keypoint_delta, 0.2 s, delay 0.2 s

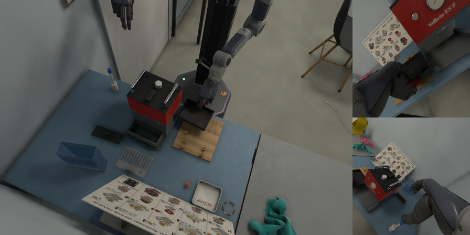R -170 648 797, -1 97 -26, -5 -26 -96, 70, tips 15 4 124, 24 89 125, 7 89 125, -10 40 66, -21 39 59. L 161 989 628, -8 99 -15, 44 17 88, 15, tips 14 -33 124, 24 -63 125, 7 -64 125, -11 -43 56, -22 -42 51. Base. Camera 1068, 3 88 48, 100 -4 0

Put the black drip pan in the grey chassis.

R500500500500501505499499496t500500500i500500500r500500500l500500500 L444500524493497483506502510t501479492i498512496m499512495r500500500l500500500 B500500500
